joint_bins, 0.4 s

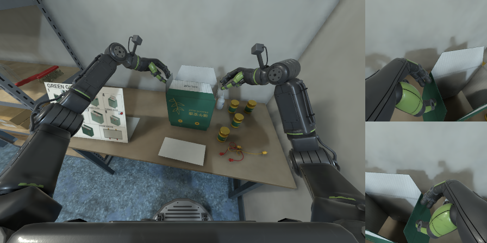R joints 47 35 -18 101 54 -78 58, 591 -191 1071, 16 67 -73, 97 -25 -1, 31, tips 15 24 125, 24 70 126, 6 70 126, -10 40 67, -21 39 60. L joints 75 28 -55 62 93 -61 22, 650 81 1071, -18 -66 -73, -97 26 0, 31, tips 15 -24 125, 24 -70 125, 6 -70 125, -10 -40 66, -21 -39 60. Torso joints 427. Base. Head 0 50. Camera 101 0 1392, 64 0 -77, 0 -100 0

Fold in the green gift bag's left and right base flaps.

155 113 100 116 108 104 134 82 128 128 128 128 128 128 128 128 128 128 128 128 128 128 128 137 126 105 152 99 136 155 84 128 128 128 128 128 128 128 128 128 128 128 128 128 128 128 130 128 128 128 128 128
